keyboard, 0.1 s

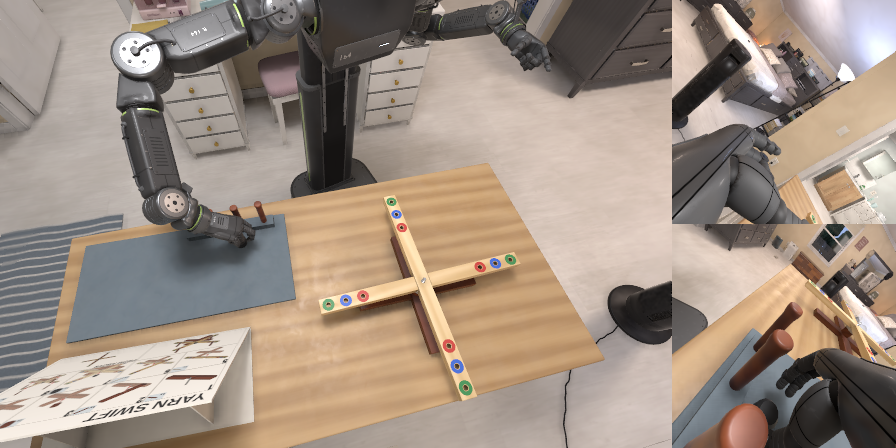R -247 718 359, 0 100 0, 100 0 7, 43, tips 13 11 105, 20 67 106, 5 67 106, -9 34 56, -18 33 50. L 515 498 765, -36 -3 -93, -91 -19 36, 61, tips 13 11 103, 13 -89 104, 5 -37 62, -8 -34 56, -18 -33 50. Base. Camera 767, 1 88 48, 100 -1 0

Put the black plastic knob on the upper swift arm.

R> f5 x18 thumb 0 5 0 index 0 -5 0 middle 0 -4 0 L> x1
